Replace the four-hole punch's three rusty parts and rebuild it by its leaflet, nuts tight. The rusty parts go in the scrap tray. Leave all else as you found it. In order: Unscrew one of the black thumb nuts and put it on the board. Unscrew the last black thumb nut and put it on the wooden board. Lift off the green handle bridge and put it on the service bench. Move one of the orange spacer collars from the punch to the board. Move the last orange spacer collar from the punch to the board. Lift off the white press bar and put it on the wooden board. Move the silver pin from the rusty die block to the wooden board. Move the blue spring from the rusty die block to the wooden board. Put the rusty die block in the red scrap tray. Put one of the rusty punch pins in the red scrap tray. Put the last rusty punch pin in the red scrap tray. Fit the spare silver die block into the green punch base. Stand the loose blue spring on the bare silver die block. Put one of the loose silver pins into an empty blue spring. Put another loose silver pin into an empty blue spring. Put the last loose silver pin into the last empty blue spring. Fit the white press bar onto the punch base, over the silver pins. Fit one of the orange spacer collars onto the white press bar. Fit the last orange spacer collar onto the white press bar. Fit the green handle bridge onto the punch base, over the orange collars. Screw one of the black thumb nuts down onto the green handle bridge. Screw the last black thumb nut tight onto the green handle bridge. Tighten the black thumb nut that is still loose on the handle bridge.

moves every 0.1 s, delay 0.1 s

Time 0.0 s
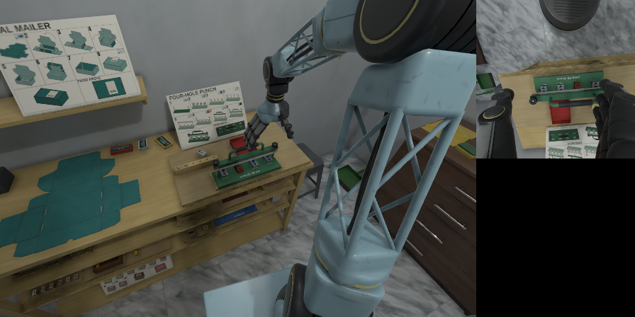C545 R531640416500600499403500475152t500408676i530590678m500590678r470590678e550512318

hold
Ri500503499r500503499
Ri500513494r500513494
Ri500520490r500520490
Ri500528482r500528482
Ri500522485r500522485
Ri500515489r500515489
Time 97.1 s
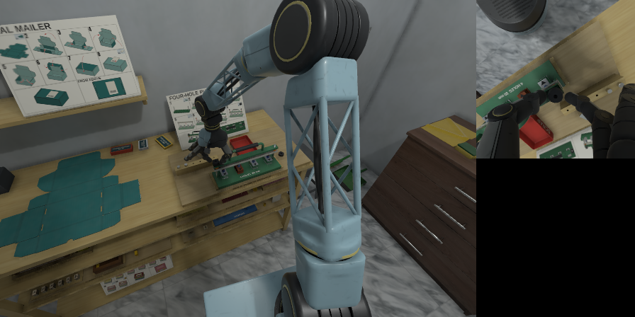C545 R475670416500600500408500539033t500471676i530622660m500528678r470625656e528527344

R500500500500546500500
R500500499500546500500
R500499500500546500500
R501500500500546500500e488499494
R501500500500546500500
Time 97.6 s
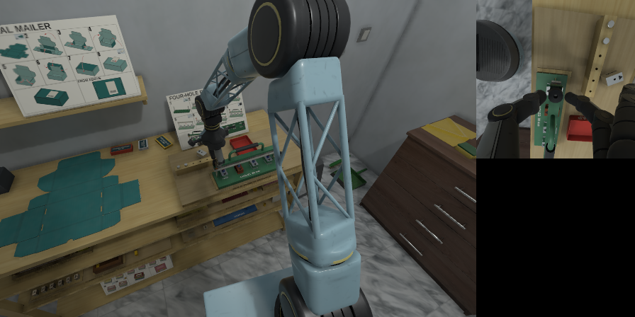C545 R475670415500600500473500596033t500471676i530622660m500528678r470625656e519525339

R501500500500546500500
R499500500500545500500
R499500500500543500500
R500500500500528500500
R500500499500510500500
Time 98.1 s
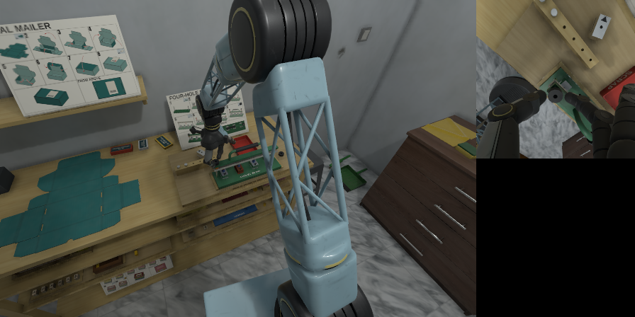C545 R475670415500600500548500588033t500471676i530622660m500528678r470625656e512525336

hold
hold
R500501500t500501500i500503497m500499500
Rt500505500m500496500
R500501500500497500500
R500501500500492500500t500505500m500496500
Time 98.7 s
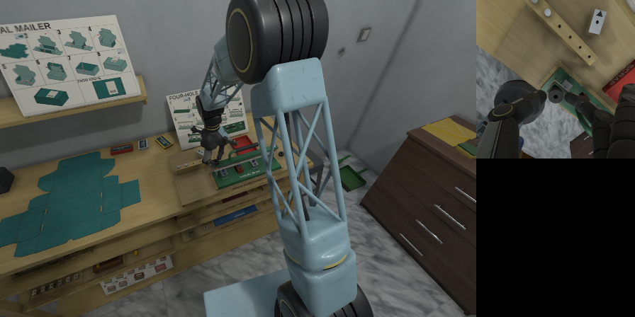C545 R475670415500600500548500588030t500473676i530621660m500526678r470625656e512525336

R501500500500477500500t500505500m500496500
R501500500500461500500t500502499m500496499r500499501
R501500500500454500500t500506498i500500499m500490497r500494506
R500500500500453500500t500510496i500496503m500483494r500493506
R500500500500454500500t500511496i500493505m500483494r500493506
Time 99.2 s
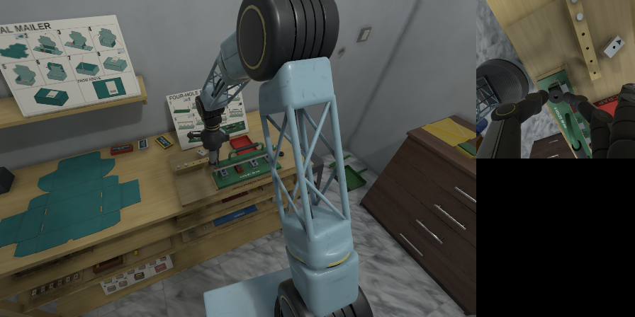C545 R475670415500600500489500599025t500475676i530619662m500524678r470623659e518525339

R500500500500454500500t500512496i500494504m500483494r500492506
R500499500500454500500i500497502r500492506
R500499500500454501500i500499500r500492506
R500499500500454501500r500492505
R500499500500454500500r500492505
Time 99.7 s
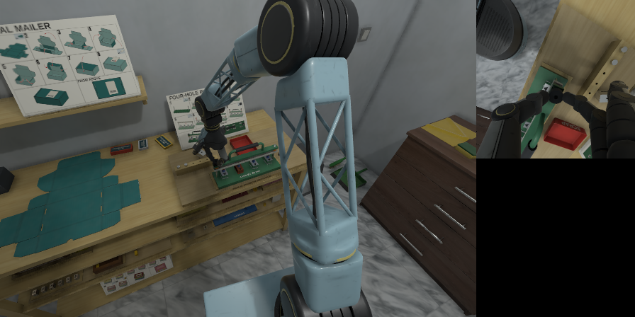C545 R475670415500600500416500554023t500476675i530605672m500523678r470611668e527527343

R500499500500453500500i500504497m500483494r500492505
R500499500500453500500r500492504e520506510
R500499500500454500500
R500499500501454500500
R500499499501454500500r500495502
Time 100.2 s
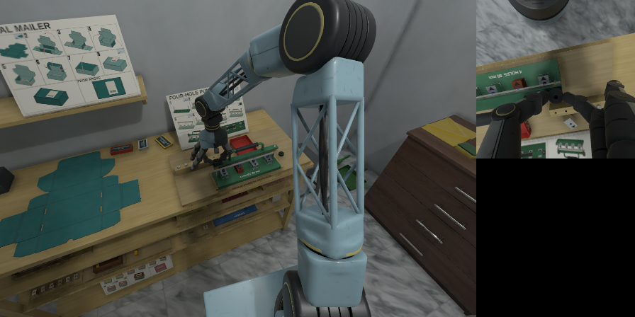C545 R475670415500600500405500468023t500476675i530602674m500523678r470599674e537530348

R500499499500454500500
R500499500500454500500
R500499500500454500500
R500499499500454500500e522512513
R500499499500454500500
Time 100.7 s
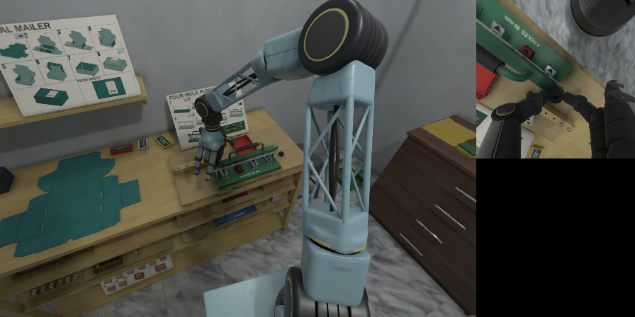C545 R475670415500600500465500406023t500476675i530602674m500522678r470595676e548535355

R500499499500453500500
R500499499500453500500
R500499500500454500500
R500499500501454500500
R500499499501455500500
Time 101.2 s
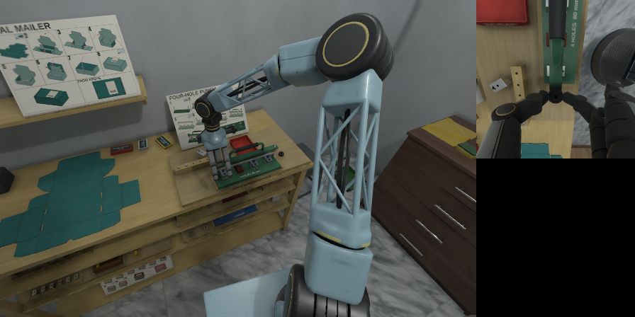C545 R475670415500600500552500414023t500476676i530602674m500522678r470595676e559543361

R501499499500468500500
R500498500500487500500
hold
hold
R500499500
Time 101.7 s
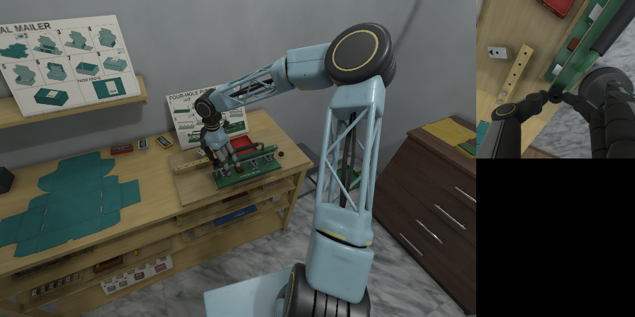C545 R475669415500600500580500440023t500476676i530602674m500522678r470595676e562545363

hold
hold
hold
R500498500
R500496500
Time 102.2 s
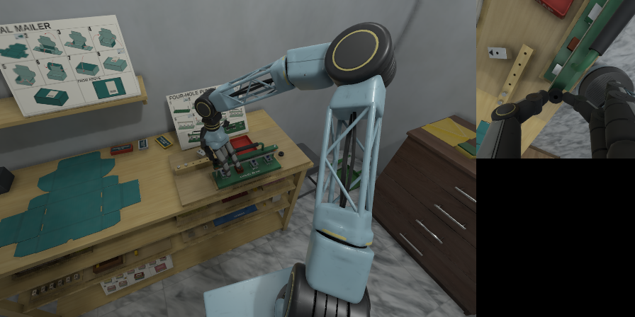C545 R475669415500600500579500439023t500476676i530602674m500522678r470595676e562545362

R500494500e506503501
R500491500e510506503
R501483500e512505501
R501474500
R501462501e512496493
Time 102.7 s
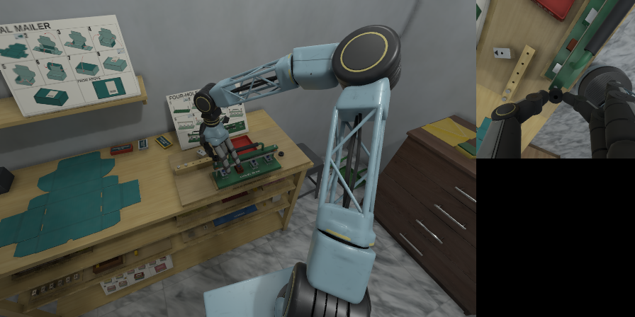C545 R475661415500600500579500439023t500476676i530602674m500522678r470595676e566545361

R505455505e517500495
R518467519499502500500
R530485532499505500500e521514505
R535499539499510500500e524523511
R538506541500514500500e519519509
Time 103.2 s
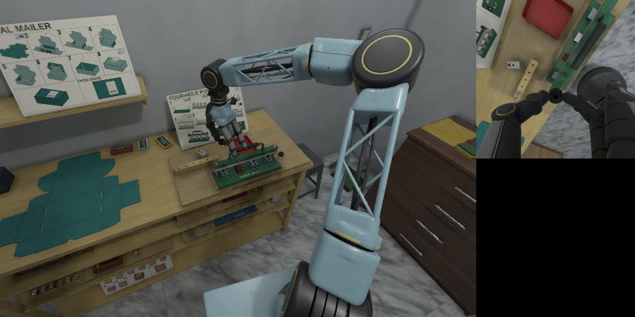C545 R486647427500600500574500433023t500476676i530602674m500522678r470595676e577550362

R538509540500517500500e512513506
R537509540500517500500e508511505
R538509541500517500500e507511506
R538508540501517499500e506512507
R537508539501516499500
